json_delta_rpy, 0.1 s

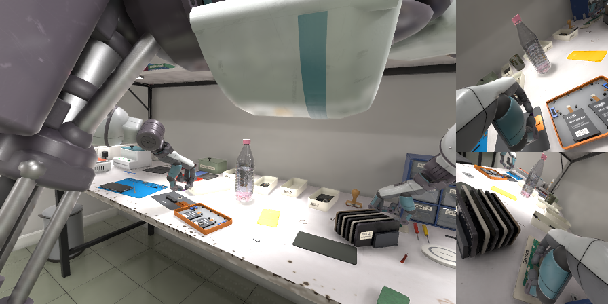R 818 -402 14, 1 2 -100, 31 95 2, 5, tips 24 39 133, 27 75 135, 9 54 85. L 550 308 69, 2 -1 -100, -98 21 -3, 1, tips 24 -42 134, 27 -72 135, 9 -55 83. Base. Camera -125 -221 362, 88 44 -16, 46 -89 4

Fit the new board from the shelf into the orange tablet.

{"right": {"position": {"x": -0.4, "y": -0.8, "z": 1.1}, "grip": 0.00, "middle": {"middle_x": 0.0, "middle_y": 1.0, "middle_z": -1.6}}, "left": {"grip": 0.00}}
